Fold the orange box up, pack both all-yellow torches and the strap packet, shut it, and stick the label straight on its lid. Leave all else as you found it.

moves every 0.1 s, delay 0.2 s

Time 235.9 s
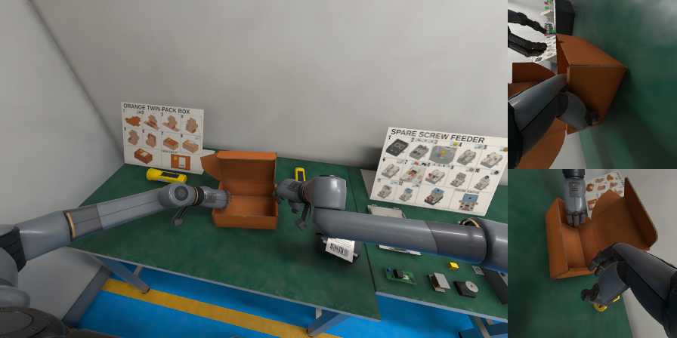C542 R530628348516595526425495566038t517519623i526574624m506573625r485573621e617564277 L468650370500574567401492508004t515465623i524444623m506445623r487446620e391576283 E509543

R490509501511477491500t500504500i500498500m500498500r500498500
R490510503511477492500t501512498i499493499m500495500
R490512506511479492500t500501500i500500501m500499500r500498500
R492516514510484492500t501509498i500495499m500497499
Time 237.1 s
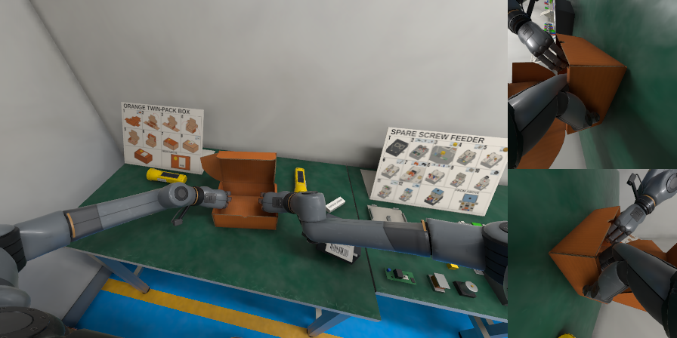C542 R523646364512574566401508510020t517530623i525565624m506567624r486564621e606573285 L468650370500575567401492508004t515465623i524444623m506445623r487446620e391577283 E509543

R496505502t504525489i499490496m500494498r500497500
Rt504523490i499489496
Rt504523490
Rt504524490 L501508500
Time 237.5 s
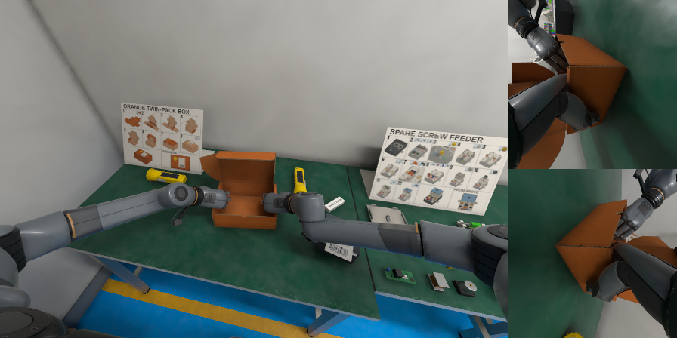C542 R524649366512574566401508510005t516537621i525557622m506559621r486561621e605575285 L467650370499574567401492508004t515465623i524444623m506445623r487446620e391577283 E509543

hold
hold
R497507502t505524489 Lt503481493i499507497m500504498
R499509502 Lt501493498i500502499m500501499r500501500
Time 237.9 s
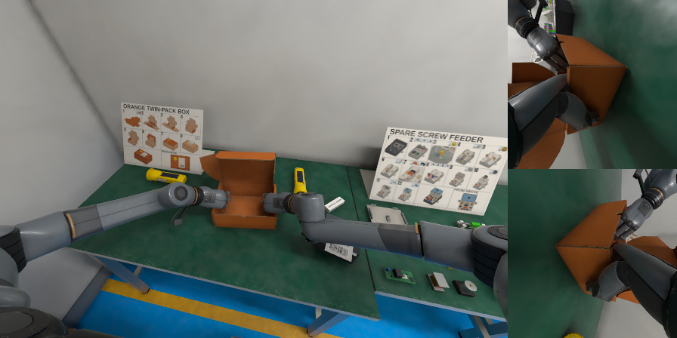C542 R523649365512574566401508510004t516537621i524557622m506558622r486560621e605575285 L467650370499574567401492508004t515465623i524444623m506445623r487446620e391577283 E509543

R500512502t504524489i499490496 Lt500501500i500499500m500499500r500499500
R502514502 L501504498499500499500
L499483490497492495500t501500500i500499500m500499500r500498500
R501511502 L496459482496484490500t501500500i500498500m500498500r500498500
